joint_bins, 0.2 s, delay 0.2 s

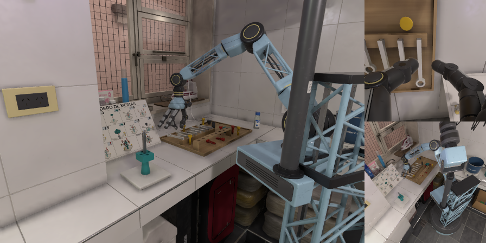R joints 5 43 45 94 -29 60 -65, 673 310 126, -9 3 -100, -40 92 6, 22, tips 0 -24 176, 30 125 156, 0 21 178, -30 125 157. Torso joints 502. Base. Camera -502 727 503, 90 -34 -27, -35 -94 1

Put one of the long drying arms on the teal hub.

128 129 127 128 127 127 127 38 128 128 128 128 127 129 128 128 128 128 128 128 128 128 128 128
